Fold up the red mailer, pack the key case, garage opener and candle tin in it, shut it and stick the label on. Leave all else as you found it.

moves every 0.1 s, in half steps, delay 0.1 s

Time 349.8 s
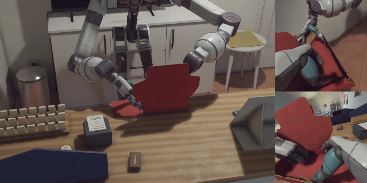C533 R505768653574567509513499401106t523496654i531622655m505621654e407778764 L542776659501600493597501526041t521474653i529413654m505412654e633707755

R528506505t502496499m502500500 Lt501489499
R526506503t501495499 Lt501489499
R514506500t500493499i499500500m504499501 Lt501494500i500499500
R482504495t500492498m503502500 Lt501497500i500498500m500499500
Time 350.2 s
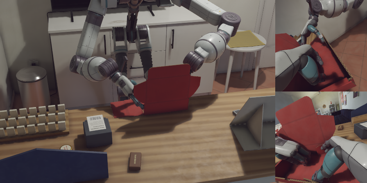C533 R508768653574567508512499401103t524498654i531624654m504620654e409779765 L542776659501600493597501526035t520471652i529416654m506414654e633707755

R446504488t500491498i499499500 Lt501499500
R415500482t498490497i499499500m501503499 Lt501501500i500499500m500498500
R405498483t497492498i499499500m499501500 Li500499501
R412492489 Lt501501501
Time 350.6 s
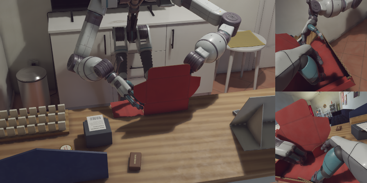C533 R496767651574567509513499401109t524492653i530622654m507622654e399776766 L542776659501600493597501526035t520470652i529415654m505412654e634707755

R426488496t498501500 Lt501501501i501497501
R456490499t499505501
R484498498t500505501
hold
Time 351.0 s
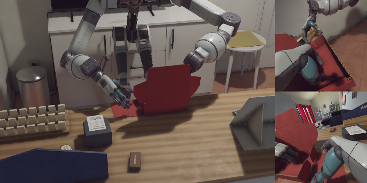C533 R483765651574566509513499401110t521492653i529622654m506622655e393773767 L542776659500600492597502526036t520470652i530415654m505412654e634708755

hold
Rt500501500
Lt501502501
R500504496
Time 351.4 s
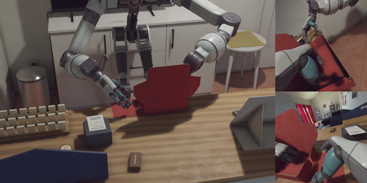C533 R483765651574567510513499401107t522494653i529622654m506622655e393773767 L542776659500600492597502526036t520470652i530415654m505412654e634708755

R500504494
hold
hold
hold
R484498510486488510500t500504500i500496500m500497500
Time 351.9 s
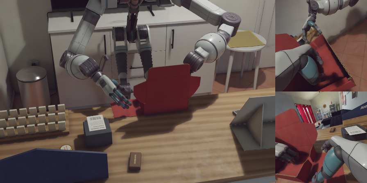C533 R483765651574567510513499401107t522494653i529622654m506622655e393773767 L542776659500600492597502526036t520470652i530415654m505412654e633707755

R467494523471476521500t500508500i500493500m500494500
R455490531461468525500t500510500i500491500m500491500
R453490535457464527500t500510500i500490500m500490500
R455492533455462529500t500510500i500490500m500490500
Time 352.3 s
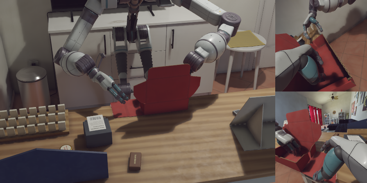C533 R476763656562578506532481407090t522503653i529613654m506614655e384769770 L542776659500600492597501526037t520471653i530415654m505412654e633707755

R461498531455462529500t500511500i500489500m500489500
R471506529457462529500t500511500i500489500m499489500
R479514525457462529500t500511500i500489500m499489500e467480519
R485520520457462529500t500510500i500490500m500490500
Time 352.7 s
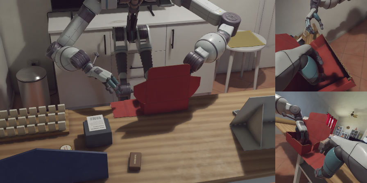C533 R467763663543590491562464430062t522517653i529598654m506600655e372762775 L542776659500600492597501526037t520471653i530415654m505412654e633707755

R489524520457462529500t500509500i501495500m500495500
R491524518455462529500t500502500i501495500m500495500
R489526520455462529500t500502500i500497500m500495500
R489526520457462529500i500498500m500499500
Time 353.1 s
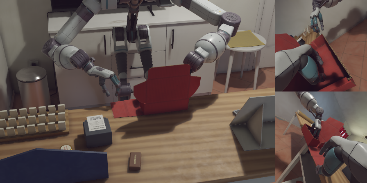C533 R464768667529591471585462464045t522525653i530590654m506592655e366758778 L542776659500600492597501526037t520471653i530415654m505412654e633707755

R487526520457462529500t500512498i500493499m500496499
R487530520455462529500t500501500i500499500m500499500
R487532518457464529500t500504500i500497500m500497500
R490544514461466527500t500496501i500503501m500501500
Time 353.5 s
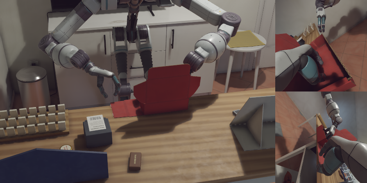C533 R461773671521583448597476501036t522530653i530586654m506588654e360753783 L542776659500600492597501526037t520471653i530415654m505412654e633707755

R492558508467472523500
R496574502476480515500m500501500
R502578492486488510500i500501500
R507560478492494506500t500499500
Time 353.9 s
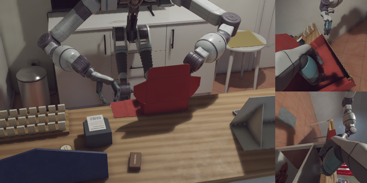C533 R459785672521573435597492522040t522528653i530588655m506589654e357753788 L542776659500600492597501526037t520471653i530415654m505412654e633707755

R513534464496496504500
R517512455
R517502453
R511500468
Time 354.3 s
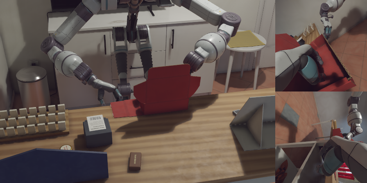C533 R462791665521571433597495525041t522527653i530588655m506589654e362757784 L542776659500600492597501526037t520471653i530415654m505412654e633707755

hold
hold
hold
hold
